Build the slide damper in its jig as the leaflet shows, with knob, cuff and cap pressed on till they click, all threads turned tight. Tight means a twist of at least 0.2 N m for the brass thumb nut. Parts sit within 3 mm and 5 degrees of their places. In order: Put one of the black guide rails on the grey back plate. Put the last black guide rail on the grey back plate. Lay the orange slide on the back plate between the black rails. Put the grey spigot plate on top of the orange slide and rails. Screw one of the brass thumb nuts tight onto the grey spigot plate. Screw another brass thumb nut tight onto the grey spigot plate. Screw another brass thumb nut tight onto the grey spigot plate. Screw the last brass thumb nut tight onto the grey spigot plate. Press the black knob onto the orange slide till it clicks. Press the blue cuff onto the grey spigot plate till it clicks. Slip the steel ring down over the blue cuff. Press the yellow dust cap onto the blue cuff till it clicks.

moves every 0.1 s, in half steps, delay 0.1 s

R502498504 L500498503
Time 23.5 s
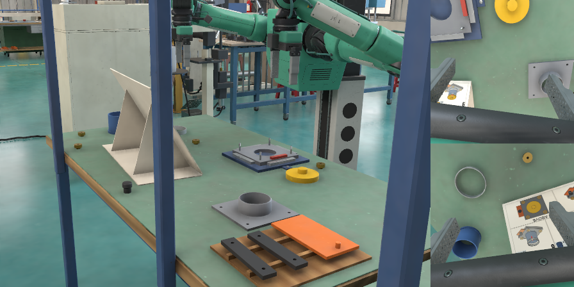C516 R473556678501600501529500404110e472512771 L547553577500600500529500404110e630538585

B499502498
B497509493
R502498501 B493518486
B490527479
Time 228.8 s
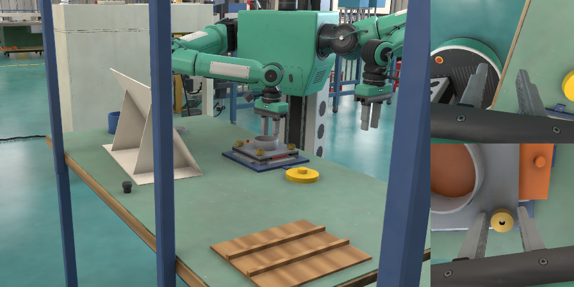C516 R546613642500600500436500577035e458548669 L614591595500600501421500439035e694502628

R470438510500464500500 L486530421
R444442519500436500500 L483534408498500499500
R428458527500428500500 L485532412
R426472530500432500500 L489530417497500500500e476698472
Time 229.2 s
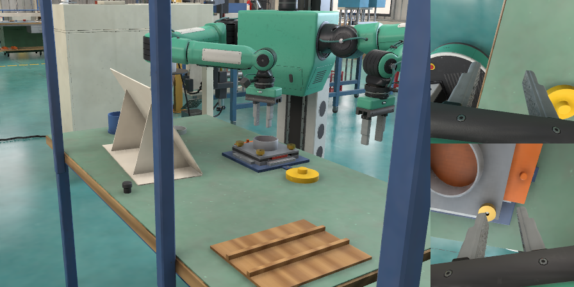C516 R538600644500600500415500553035e452540673 L611597577500600501421501439052e693523618

R420480531500432500500 L490530416e459658475
R409484533502428501500 L483530411
R403486531502428501500 L483530418
R401486527500428500500 L487524433
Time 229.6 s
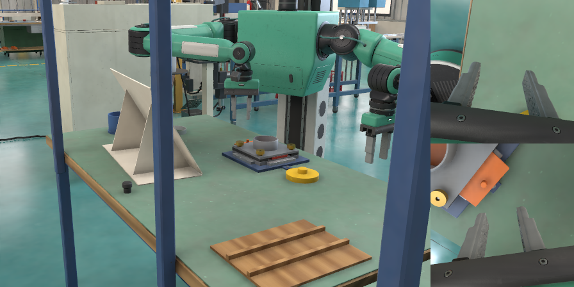C516 R520596650500600500400500504035e437536687 L608605559499600502421500439052e686558612

R401484527500430500500 L494514458
R403482528499434502500e449480594 L497502483
R404480526499438502500
R406482527500440503500
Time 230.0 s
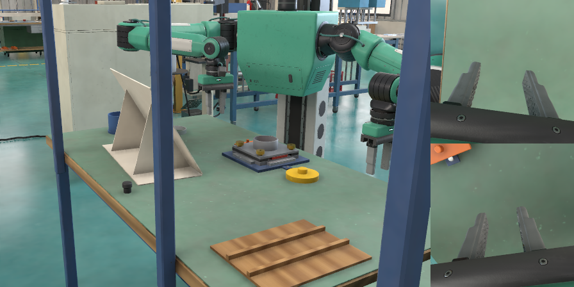C516 R499593655500600499410500455035e424533707 L607608551500600501421501439052e679566609

R417486529502448501500
R433488523502460501500
R459492515500474500500
R482496507
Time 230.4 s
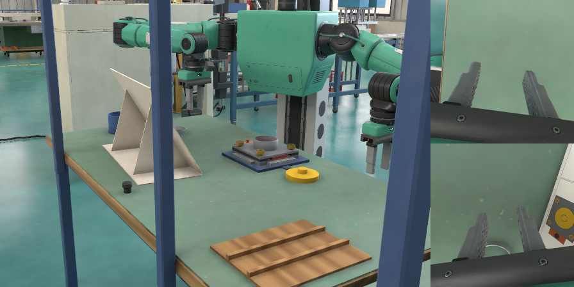C516 R483590660500600500431500428035e417531724 L607607551500600501421500439052e679566609

hold
hold
hold
hold
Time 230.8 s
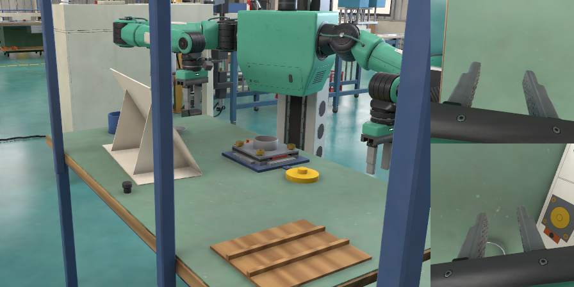C516 R482590660500600500433500426035e416531727 L607607551500600501421500439052e679566609

hold
L499496504
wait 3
B501500498
B504501490
B508502479
